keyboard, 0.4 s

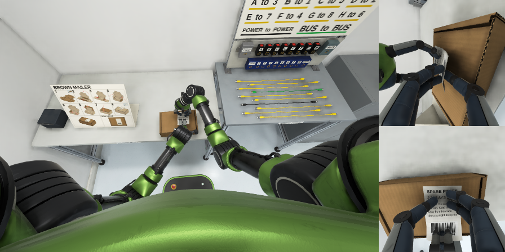R -42 808 465, -1 100 4, 100 0 9, 15, tips 0 -16 145, 12 16 146, -12 16 146. L -41 794 393, -5 53 85, 3 85 -53, 0, tips 0 9 146, 12 -3 145, -12 -4 144. Base. Camera 1679, 0 91 42, 100 0 0

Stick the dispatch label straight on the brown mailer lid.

R> d1 f1 s8 L> w1 thumb 0 -3 -2 index 0 3 -2 middle 0 2 -1
